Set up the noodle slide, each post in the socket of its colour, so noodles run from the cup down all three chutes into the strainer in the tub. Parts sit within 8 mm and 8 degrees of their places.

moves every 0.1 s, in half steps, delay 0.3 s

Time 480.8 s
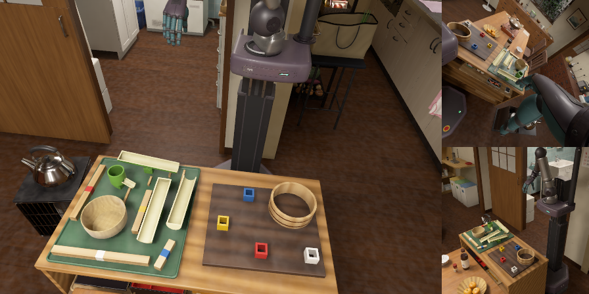C545 R473618511500600500482500402096t515488623i521606624m504606625r487607622l472604602e521511489

hold
B500496500
B500486500
B500473500
B500460500
B500450500
B501442500
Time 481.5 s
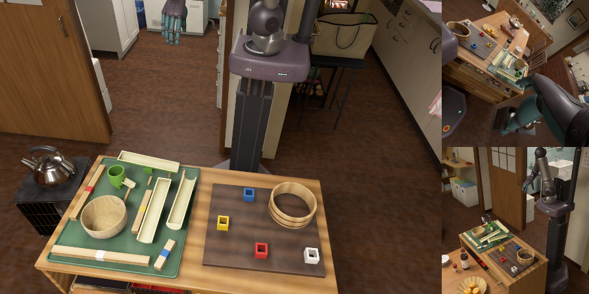C545 R471618511500600500482500402096t515488623i521606624m504606625r487607622l472604602e519511490

B501438500
B501438500
B500441500
B500446500
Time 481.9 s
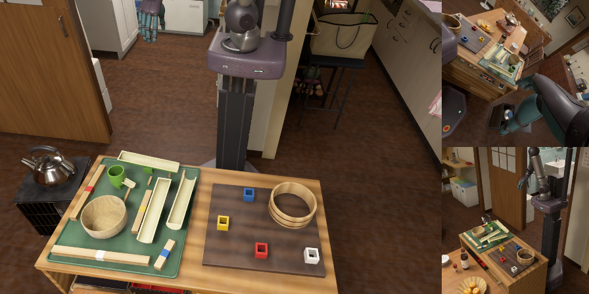C545 R448618515500600500482500402096t515488623i521606624m504606625r487607622l472604602e499512493

B500454500
B500466500
R506498498 B500479500
B500491500
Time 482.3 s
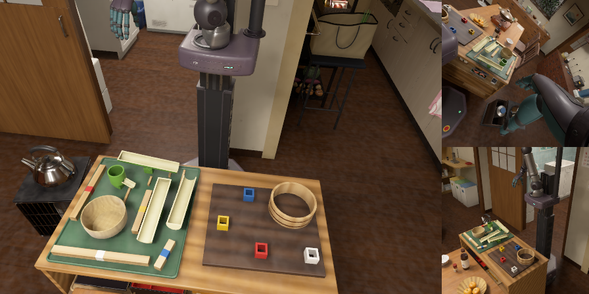C545 R422618520500600500482500402096t515488623i521606624m504606625r487607622l472604602e474511498

hold
hold
hold
hold
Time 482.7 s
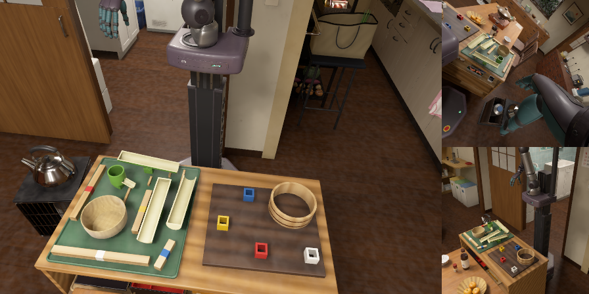C545 R415618521500600500482500402096t515488623i521606624m504606625r487607622l472604602e464511500

hold
hold
hold
hold
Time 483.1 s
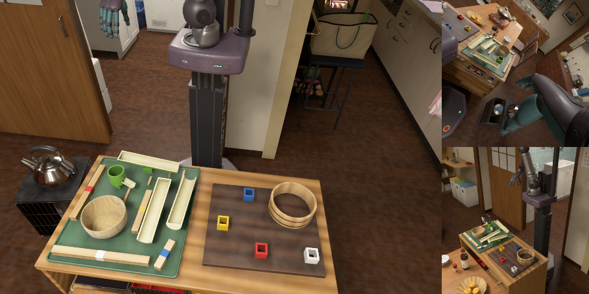C545 R415618521500600500482500402096t515488623i521606624m504606625r487607622l472604602e463511499

hold
Ri501500500r500492501l500499501
Ri502500500m501500500r500462496l502480507
Rm502500500r502437471l505448498
Ri502500500m502500500r502446450l507437471
Rr502473451l505458452
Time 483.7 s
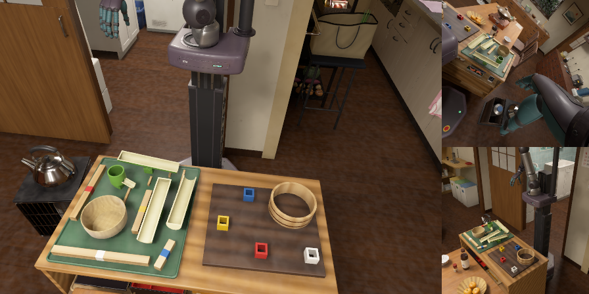C545 R415618521500600500482500402096t515488623i521606624m504606625r487605622l472604602e463511499

Rr501495472
Rl500500482
hold
R501504490t500511501i500485501m500488500r500500499l501501498
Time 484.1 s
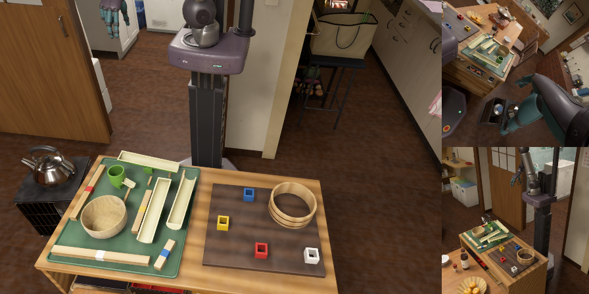C545 R415618521500600500482500402096t515488623i524605624m506606625r489540576l479538579e463511499

R501510476t500512501
R503518453t500513501i500487500m500488500
R504528431t500512500i500490500m500488500
R503538412500498500500t500513500i500488500m500488500
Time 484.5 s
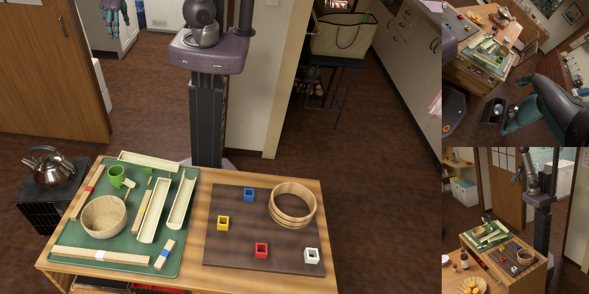C545 R415618521500600500482500402096t515490624i524602625m506604625r490540567l479538561e463511499

R503550394498494501500t500512500i500488500m500488500
R506558382498490501500t500511500i500488500m500488500
R506564375496488500500t500510500i500488500m500488500
R506566373494486502500t500509500i500488500m500488500
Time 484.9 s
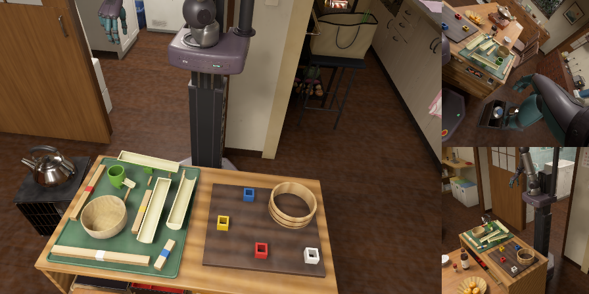C545 R415622511500600500482500402063t515507624i524584626m506587625r490540566l479539560e465511497

R506568373491484501500t500509500i500494500m500488500
R505570374489482502500t500510500i500495500m500495500
R505570374488482500500t500506500i500497500m500495500
R504570372487482501500t501508498i499493498m500495498r500501499l500500499
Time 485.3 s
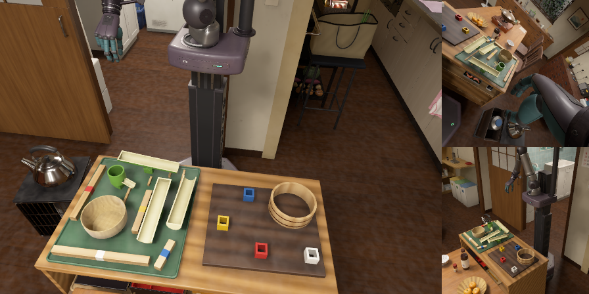C545 R416632491500600498489498401035t515520624i524568626m506572626r490540566l479539560e462513492

R505568371487482501500t500503500i500499500m500497500
R505568371487482501500t500508498i499496499m500497499
R505566371488480500500t499500501i500502501m500501501
R504566372488480500500l500500501
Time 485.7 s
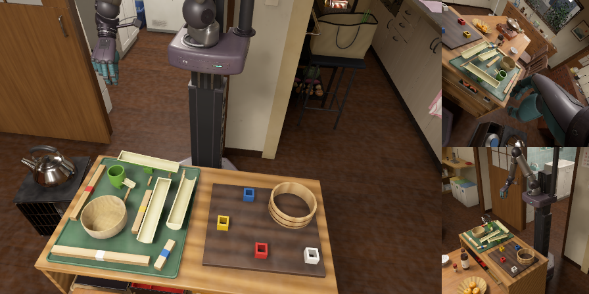C545 R417644469501600493499493400019t515529624i524562625m506564625r490540566l479539560e453519483

R502564370488482500500t500497501
R502564370488482500500
R504564369487482499500
R505564371487484499500e466574446
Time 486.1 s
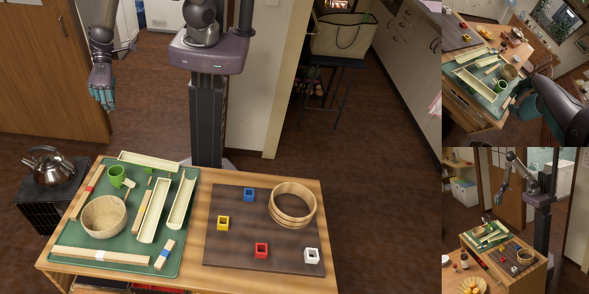C545 R417656447502599487510487401015t515532624i523562625m506562625r490541566l479539559e445529472

R505562371487486499500
R504562372487490499500
R504562372488494500500
R504560376490496499500
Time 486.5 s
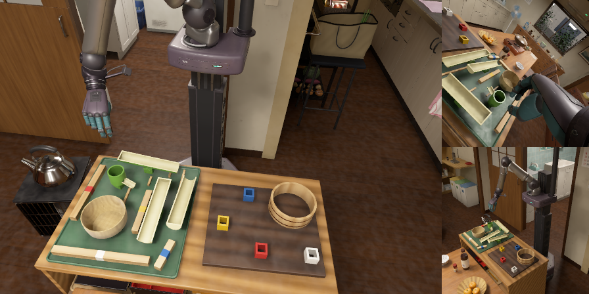C545 R418667425505598481520480404016t515531624i523562626m506563625r490541566l478539560e439540461

R503558386
R502554404496500500500
R503552422
R502546444
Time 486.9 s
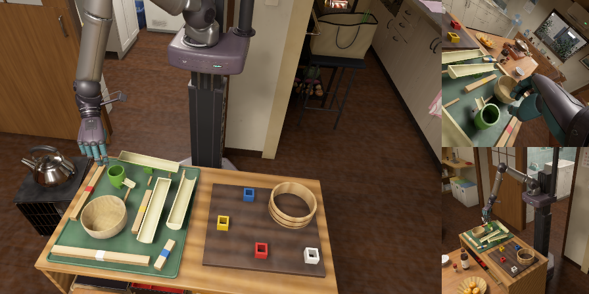C545 R418677403507597475525475406016t515531624i523562626m506563625r490541566l478539560e436553453

R502542466
R500532486
hold
hold
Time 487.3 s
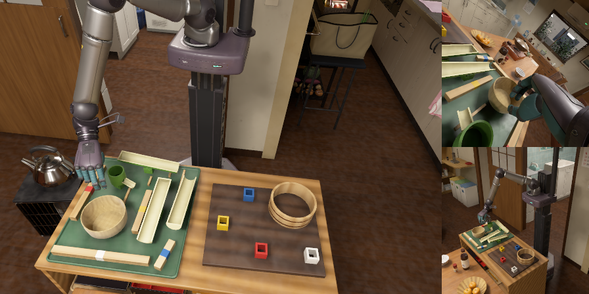C545 R419686388507596474525473407016t515531624i523562626m506563625r490541566l478539560e436564446

R501500502
hold
hold
hold
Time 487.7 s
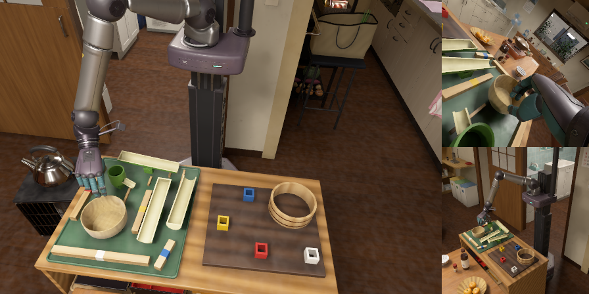C545 R419691386506596474525473407016t515531624i523562626m506563625r490541566l478539560e435568445

hold
hold
R502498503
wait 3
R500510500
R499520498499500498500
R497530499
R498532501
R501530502
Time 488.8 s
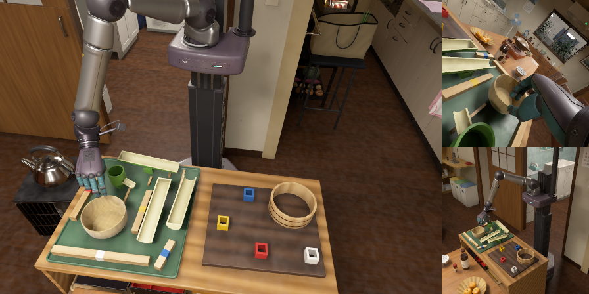C545 R419691386506596474525473407016t515531624i523562626m506563625r490541566l478539560e435569445

R501524502
R501514502
hold
hold
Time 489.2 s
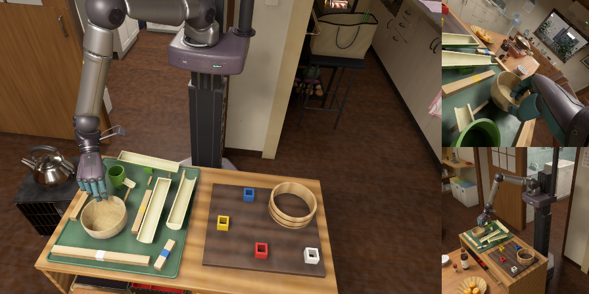C545 R419696386507596473524472407016t515531624i523562626m506563625r490541566l478539560e434574444

hold
Rt500505500i500494500m500495500
hold
Rt500505500i500494500m500495500
Rt500505500i500494500m500494500
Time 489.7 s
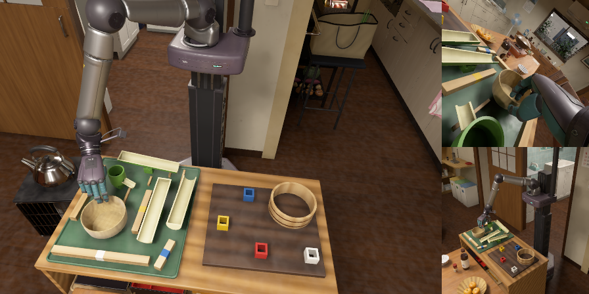C545 R419698386507596473524472407016t515531624i523562626m506563625r490541566l478539560e433576444

Rt500504500i500494500m500495500
Rt500504500m500494500
R501488502t500504499i500497499m500498499
R504468502t501511496i499495497m500496497r500500498l500500498
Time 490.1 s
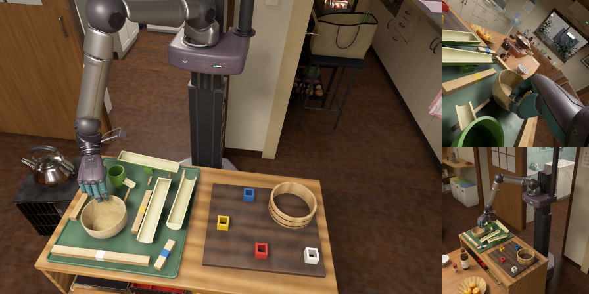C545 R419698386507596473524472407003t515537625i524555626m506556626r490541566l478539560e433576444

R513446501500498500500t502518493i498492496m500494495r500500497l501500497
R533432503500496500500i498491496m499492495
R562428503500492500500t502517494i497490497m499491496r500500497l501501497
R595430503500486500500i497490496r500500497
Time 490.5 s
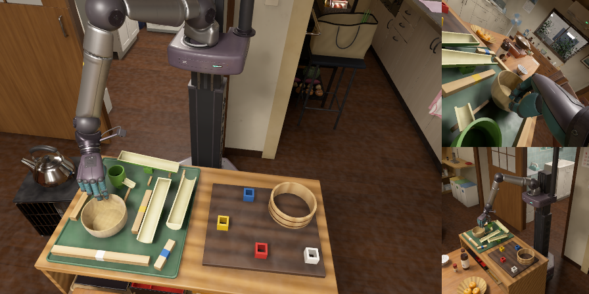C545 R419695386507596473524472407001t515538625i524554626m506555626r490541565l478539559e434574444

R621436503500478500500l500500498
R639444506500470500500r500500497l500500498
R649450507500464500500
R655456508500462500500t502517493r500501497l500501498
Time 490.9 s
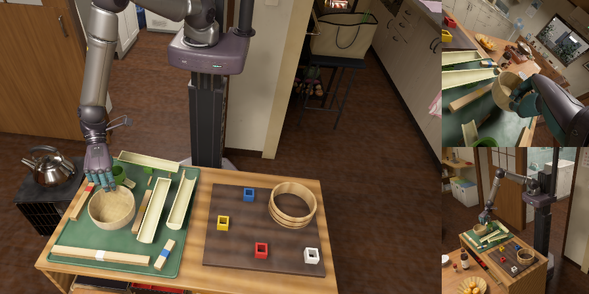C545 R429684386508596474529472408000t515539624i523553626m506554625r490541561l479540555e439562444

R658460506500460500500
R659464507500460500500r500501498l500501498
R659468507501458497500
R659472507501458497500
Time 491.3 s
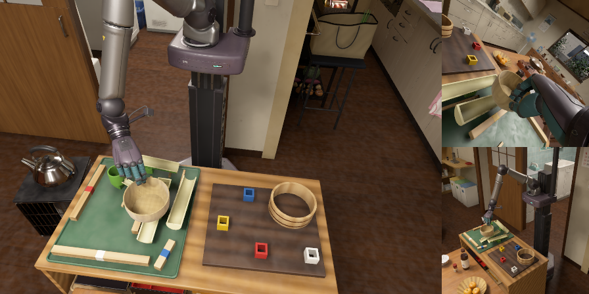C545 R454676387513596476547473416000t515539624i523553626m506554625r490541558l478541553e449552443

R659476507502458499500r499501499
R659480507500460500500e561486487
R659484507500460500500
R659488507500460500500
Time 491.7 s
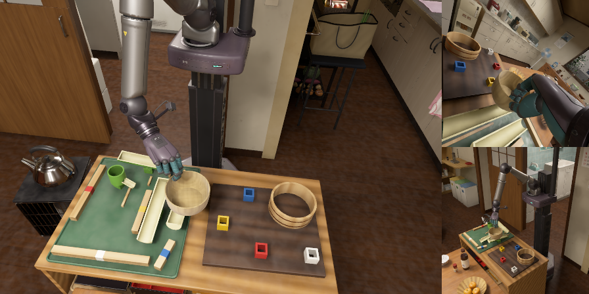C545 R481671388519596480565473429000t515539624i523553626m506554625r490542557l478541552e460546441

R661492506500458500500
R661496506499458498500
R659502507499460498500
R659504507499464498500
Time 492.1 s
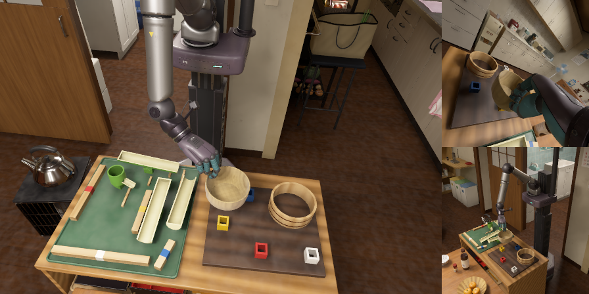C545 R508669389522596485580473446000t515539624i523553626m506554625r490542556l478541552e470544439

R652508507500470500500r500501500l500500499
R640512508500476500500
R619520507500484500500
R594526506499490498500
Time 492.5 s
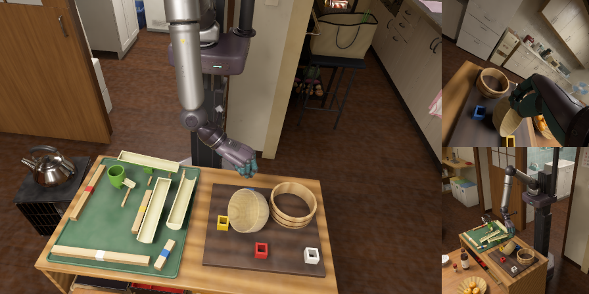C545 R535669390526596490590473466000t515544622i523551625m506551624r490542556l478542552e483546435

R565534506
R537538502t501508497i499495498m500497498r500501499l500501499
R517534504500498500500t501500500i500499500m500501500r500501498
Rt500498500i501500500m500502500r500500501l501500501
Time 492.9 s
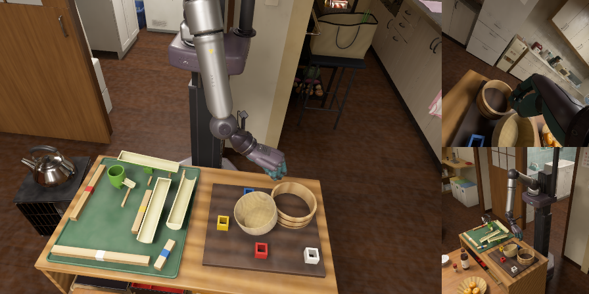C545 R555673391526596493593473475000t515544622i523551625m506551624r490543556l478541551e494551432

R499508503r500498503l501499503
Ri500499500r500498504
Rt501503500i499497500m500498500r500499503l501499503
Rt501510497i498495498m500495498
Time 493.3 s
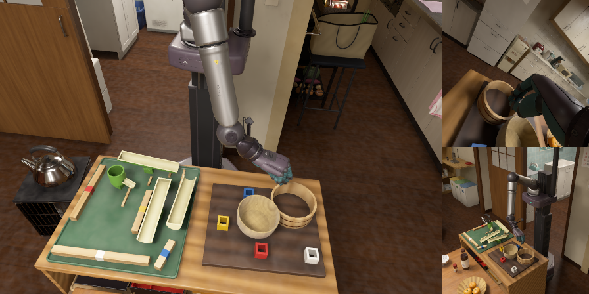C545 R558678391526596493593473476000t515542623i524551625m506552624r490543556l478542551e496556429

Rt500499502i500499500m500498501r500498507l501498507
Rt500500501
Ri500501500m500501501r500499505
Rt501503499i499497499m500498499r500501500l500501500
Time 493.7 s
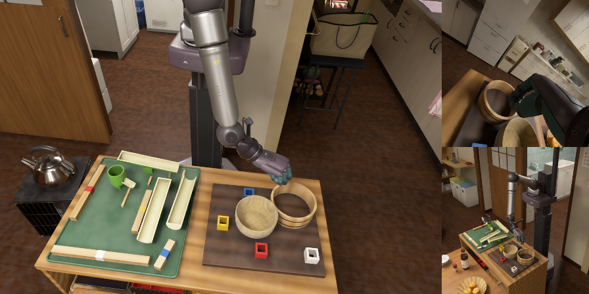C545 R558678391526596493593473476000t515543623i523550625m506551624r490542560l479541554e496557429

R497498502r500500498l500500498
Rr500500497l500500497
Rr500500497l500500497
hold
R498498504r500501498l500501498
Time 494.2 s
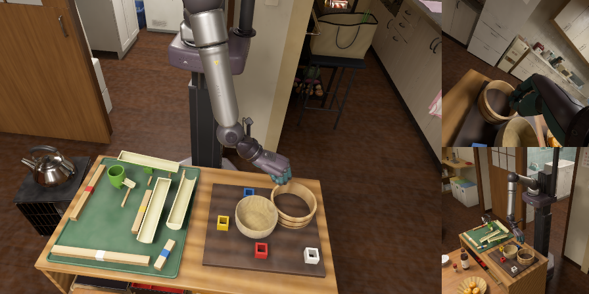C545 R558678391526596493593473476000t515542624i524551625m506551625r490541565l479540559e496557429

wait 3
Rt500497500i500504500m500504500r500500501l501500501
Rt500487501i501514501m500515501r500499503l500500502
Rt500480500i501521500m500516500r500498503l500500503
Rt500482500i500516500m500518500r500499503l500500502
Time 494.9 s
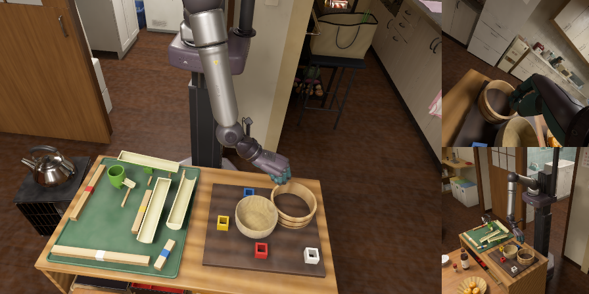C545 R558678391526596493593473476000t515542624i524550625m506551625r490541561l478540555e496556429

Ri499511500r500500502l500500502
Ri499505500
Rr500501501l500499501
Rr500500501l501499501
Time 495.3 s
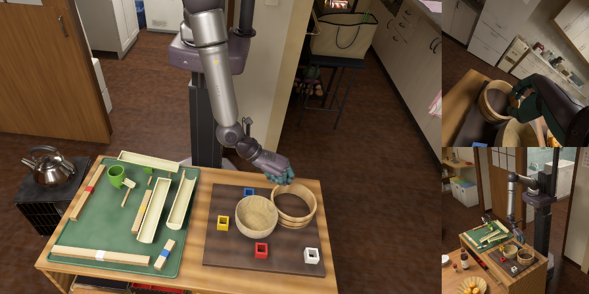C545 R558678391526596493593473476028t515525624i524568626m506567625r490539564l478540558e496556429

hold
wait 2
R496482500t500511500i500494500m500490500
R487468499
R467462490500504500500t500504500i500494500m500495500
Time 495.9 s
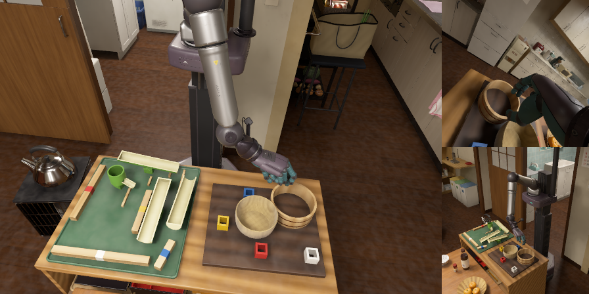C545 R558678391526596493593473476038t515520624i523573626m506573625r490540566l479539560e496556429

R446468482498508501500t500503500i500494500m500497500
R420484471498516501500t500502499i500497499m500498499
R400498462498524501500t500503500i500497500m500498500e443496501
R388520462498530501500t500504499i500497499m500498499r500500499e436514493
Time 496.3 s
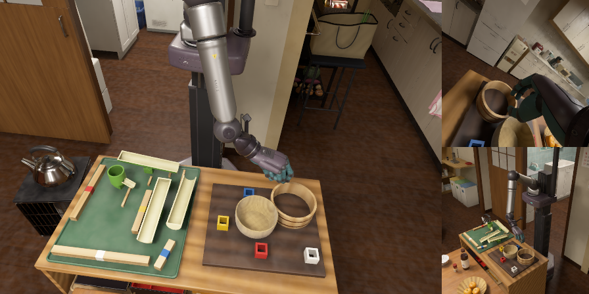C545 R555674390526596493593473475023t515528624i523567626m506565625r490540566l479539560e495553430

R390538466498532501500t500500501i500499500m500500501r500501500
R407552474500526500500t500504499i500498499m500497499r500500499l500500499
R430558480500520500500t500498500i500501500m500501500r500500501l500499500
R456554488t500499500l500499500
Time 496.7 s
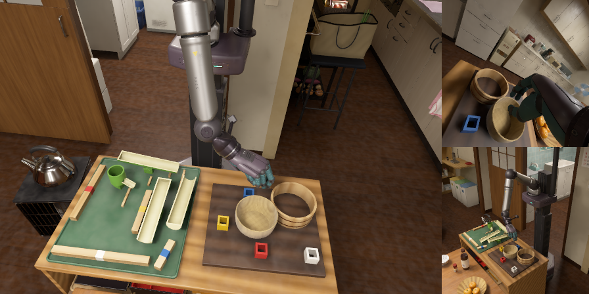C545 R539674383524596489589473463016t515532624i523562625m506563625r490540566l479539560e487552431

R475546495m500501501l500500501
R490530499
hold
hold
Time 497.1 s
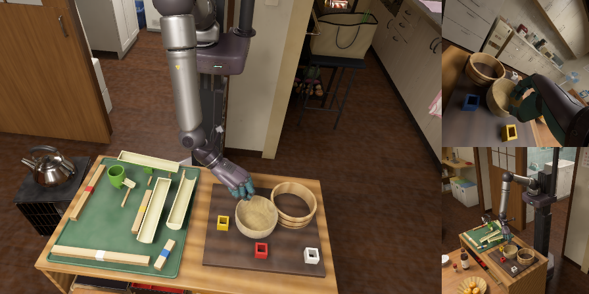C545 R528684380523596486584473453017t515531624i523563625m506563625r490540566l479538560e480559428

hold
hold
R499510503
R499522503497500499500
R499532503
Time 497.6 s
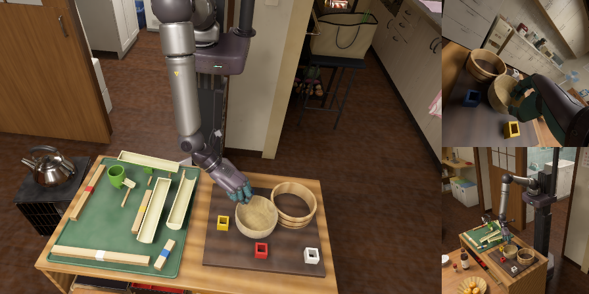C545 R527687379523596486584473453017t515531624i523563625m506563625r490540567l479539560e480562427

R498534501
R498530501
R497524502
R498514504
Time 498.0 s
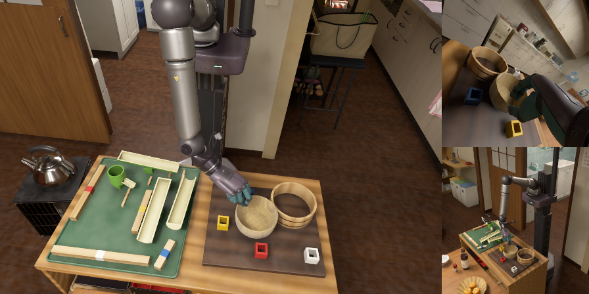C545 R527691379523596485584473453017t515531624i523563625m506563625r490540567l479539560e480565426

hold
hold
hold
Rt500504501i500497501m500495500
